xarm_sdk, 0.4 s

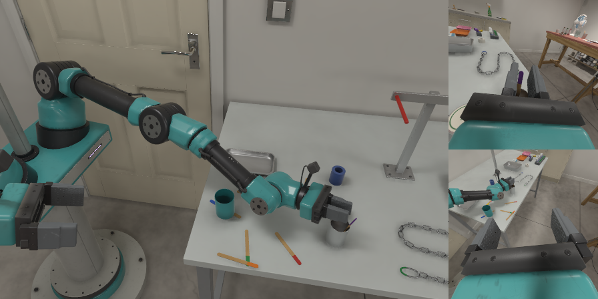R 548 -379 369, 85 46 -26, 52 -82 23, 94. L 1012 -23 123, 96 -25 13, -25 -97 0, 21. Camera 884 -642 807, -22 72 -65, 96 30 0
right.set_servo_cartesian([547.9, -379.0, 368.7, 138.3, -69.4, 72.0])
right.set_gripper_position(850)
left.set_servo_cartesian([1012.0, -22.7, 123.1, -0.4, -82.8, 165.7])
left.set_gripper_position(187)

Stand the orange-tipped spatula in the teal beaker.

left.set_servo_cartesian([999.2, -21.7, 128.2, -5.3, -87.6, 168.5])
left.set_gripper_position(263)
